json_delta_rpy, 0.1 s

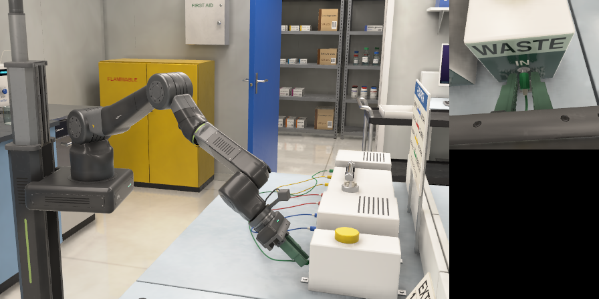R 762 -487 57, 72 -13 -68, -17 -99 0, 18. Base. Camera 701 -1670 598, -11 97 -22, 99 11 1

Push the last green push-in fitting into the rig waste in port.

{"arm": {"position": {"x": -0.3, "y": 0.1, "z": 0.3}, "grip": 0.25}, "base": {"forward": -0.4, "left": 0.2, "turn_left": 0.0}}
